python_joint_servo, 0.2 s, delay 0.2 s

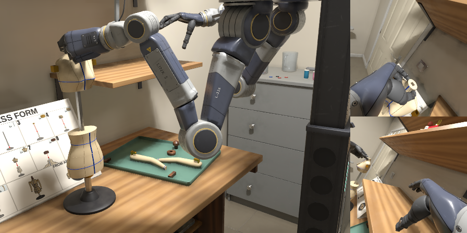R joints 3 37 12 117 57 -94 -19, 484 -96 465, 38 55 -74, 57 49 66, 96, tips 15 -12 123, 21 106 124, 4 106 125, -13 107 122, -28 104 102. L joints 66 33 -24 122 38 -77 72, 492 399 471, 83 -45 -34, -47 -88 0, 18, tips 15 -24 124, 15 -69 125, 6 -45 63, -10 -43 56, -22 -42 51. Torso joints 699. Base. Camera -227 1043 560, 51 -81 -30, -85 -52 -3
right.servo_j([0.061, 0.645, 0.216, 2.048, 0.990, -1.641, -0.339])
right.gripper.move(0.096)
right.move_thumb(0.015, -0.012, 0.123)
right.move_index(0.021, 0.106, 0.124)
right.move_middle(0.004, 0.106, 0.125)
right.move_ring(-0.013, 0.107, 0.122)
right.move_little(-0.028, 0.104, 0.102)
left.servo_j([1.150, 0.580, -0.412, 2.129, 0.669, -1.336, 1.255])
left.gripper.move(0.018)
left.move_thumb(0.015, -0.024, 0.124)
left.move_index(0.015, -0.069, 0.125)
left.move_middle(0.006, -0.045, 0.063)
left.move_ring(-0.010, -0.043, 0.056)
left.move_little(-0.022, -0.042, 0.051)
torso.move(0.699)
base.move(0.000, 0.000, 0.000)

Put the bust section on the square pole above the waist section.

left.servo_j([1.166, 0.439, -0.428, 2.126, 0.654, -1.246, 1.150])
left.gripper.move(0.003)
left.move_thumb(0.017, -0.040, 0.121)
left.move_index(0.017, -0.054, 0.121)
